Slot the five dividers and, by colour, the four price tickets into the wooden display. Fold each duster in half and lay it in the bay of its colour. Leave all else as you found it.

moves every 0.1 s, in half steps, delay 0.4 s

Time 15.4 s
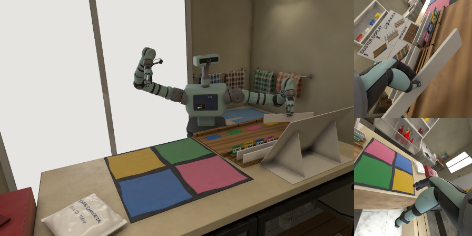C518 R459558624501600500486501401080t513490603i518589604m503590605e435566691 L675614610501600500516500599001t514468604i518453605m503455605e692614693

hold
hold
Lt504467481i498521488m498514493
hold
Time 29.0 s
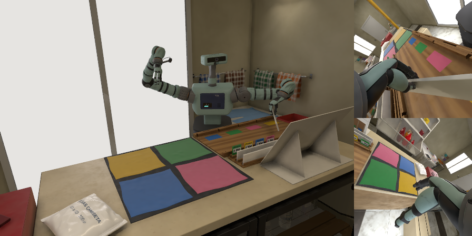C518 R472557630500600500486500401080t513490603i518589604m503590605e446566696 L655617626500600500590500544000t501464602i518459604m503449608e702601696

Lt512487497i499504498m500510496
Lt511488497
Lt511489497m500509496
Lt510489497
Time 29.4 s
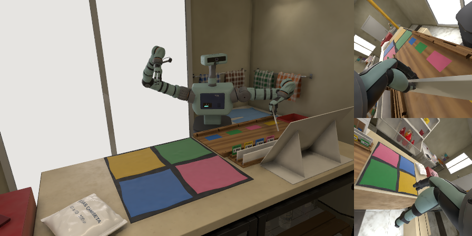C518 R472557630500600500486500401080t513490603i518589604m503590605e446566696 L655617626500600500590500544000t500465602i518460603m503449608e702601696

Lt509489497m501508497
Lm500507497
Lm500506498
Lt508489498
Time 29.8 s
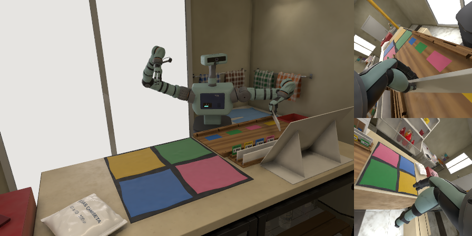C518 R472557630500600500486500401080t513490603i518589604m503590605e446566696 L655617626500600500590500544000t501466603i517459604m503450608e702601696

hold
hold
Lt508491498i500503499
Lt508492498i500502499
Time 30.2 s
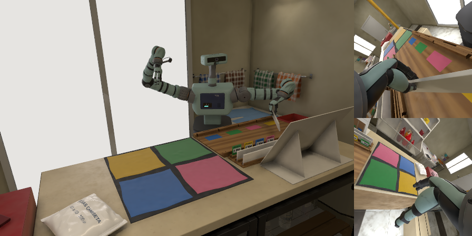C518 R472557630500600500486500401080t513490603i518589604m503590605e446566696 L655617626500600500590500544000t501467603i517459604m504450607e702601696

Li500501499
Lt508493499
Lt508493499i500502499m500505498
hold
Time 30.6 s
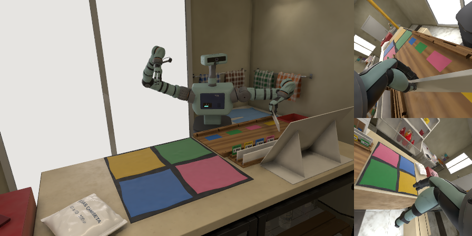C518 R472557630500600500486500401080t513490603i518589604m503590605e446566696 L655617626500600500590500544000t501467603i517459604m504450608e702601696

Li500503499m500504498
hold
hold
hold
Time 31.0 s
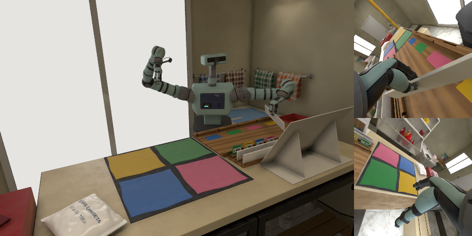C518 R472557630500600500486500401080t513490603i518589604m503590605e446566696 L655617626500600500590500544002t504468604i518457604m504451607e702601696

hold
hold
hold
hold
